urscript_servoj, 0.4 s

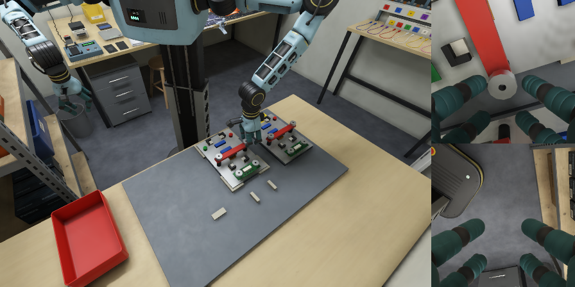R joints 64 72 -89 130 71 -82 113, 324 -256 193, -7 -6 -100, 61 -79 0, 31, tips 19 -23 131, 19 24 131, -19 24 131, -19 -23 131. L joints 45 96 -100 127 -129 51 -102, 216 395 88, -5 7 -100, -86 -51 0, 30, tips 19 24 131, 19 -22 130, -19 -20 130, -19 19 130. Torso joints 867. Base. Camera 810 428 716, -64 -19 -75, -27 96 -1
servoj([1.1171, 1.2592, -1.5455, 2.2768, 1.2312, -1.4398, 1.9669]) # right
rq_move(185) # right
set_thumb([0.019, -0.023, 0.131]) # right
set_index([0.019, 0.024, 0.131]) # right
set_middle([-0.019, 0.024, 0.131]) # right
set_ring([-0.019, -0.023, 0.131]) # right
servoj([0.7800, 1.6756, -1.7429, 2.2191, -2.2444, 0.8848, -1.7862]) # left
rq_move(187) # left
set_thumb([0.019, 0.024, 0.131]) # left
set_index([0.019, -0.022, 0.130]) # left
set_middle([-0.019, -0.020, 0.130]) # left
set_ring([-0.019, 0.019, 0.130]) # left
set_torso([0.867])
set_base([0.000, 0.000, 0.0000])

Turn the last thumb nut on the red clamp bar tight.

rq_move(184) # right
set_thumb([0.019, -0.024, 0.131]) # right
set_index([0.019, 0.023, 0.131]) # right
set_middle([-0.019, 0.023, 0.131]) # right
servoj([0.7760, 1.6695, -1.7405, 2.2102, -2.1984, 0.8823, -1.4204]) # left
rq_move(208) # left
set_thumb([0.019, 0.018, 0.131]) # left
set_index([0.019, -0.020, 0.131]) # left
set_middle([-0.019, -0.015, 0.131]) # left
set_ring([-0.019, 0.016, 0.131]) # left
set_base([0.000, 0.000, 0.0001])
